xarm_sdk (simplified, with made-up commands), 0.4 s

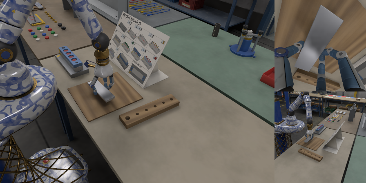R 393 -154 57, 1 -1 -100, 99 -17 1, 32, tips 0 -54 146, 8 7 143, -1 7 145. Base. Camera -96 -787 707, 58 50 -64, 68 -74 3
arm.set_servo_cartesian([393.0, -153.6, 57.5, 179.2, 0.3, 80.3])
arm.set_gripper_position(190)
arm.move_thumb(0.0, -54.2, 146.0)
arm.move_index(8.2, 6.8, 142.7)
arm.move_middle(-1.2, 6.8, 144.9)
base.move(0.0, 0.0, 0.0)

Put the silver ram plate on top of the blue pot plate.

arm.set_servo_cartesian([395.3, -105.9, 96.9, 179.7, 0.3, 80.2])
arm.set_gripper_position(209)
arm.move_thumb(0.0, -10.9, 133.1)
arm.move_index(-24.5, -13.8, 109.3)
arm.move_middle(31.3, -19.9, 104.3)
base.move(0.1, 0.0, 0.0)
